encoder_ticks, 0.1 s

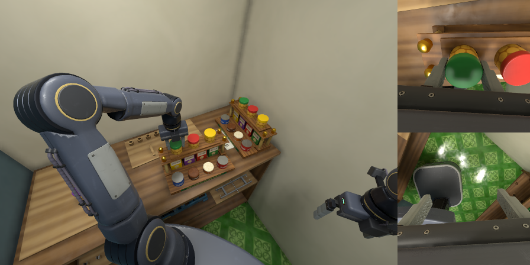R joints -22 -7 -23 120 -25 68 8, 310 -288 233, 0 0 -100, 0 -100 0, 110. L joints 9 17 2 106 -25 58 46, 418 298 172, 0 0 -100, 64 -77 0, 53. Torso joints 533. Base. Head 23 46. Camera 46 31 727, 63 27 -73, 39 -92 0
1801,1971,1785,3411,1768,2821,2143,110,2149,2236,2071,3252,1768,2704,2575,53,533,0,0,2048,2307,2577

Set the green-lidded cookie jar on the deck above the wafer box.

1802,1972,1785,3411,1768,2820,2143,110,2150,2242,2070,3256,1766,2694,2577,43,533,0,0,2048,2307,2577
